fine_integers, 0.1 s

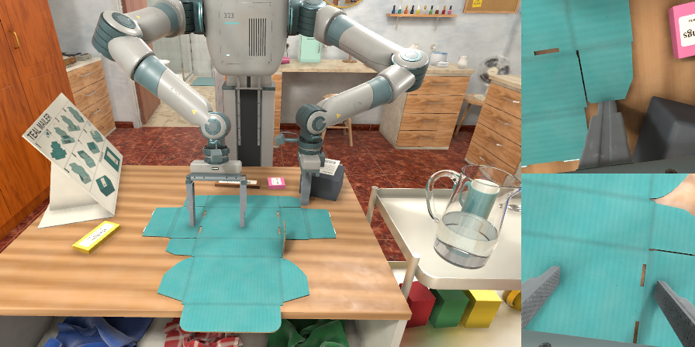R 668 -51 17, 28 0 -96, 0 -100 0, 124. L 548 198 12, 0 -1 -100, -100 -1 0, 0. Base. Camera 1380 72 547, -88 -1 -47, -1 100 1
66778,-5140,1736,-31093,-64,-4434,12377,54760,19826,1207,22277,-22079,48,0,0,0,0

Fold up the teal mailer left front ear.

66697,-5098,257,-31109,-39,-4355,12410,54890,19302,1343,21768,-21580,1134,0,-3,1,4
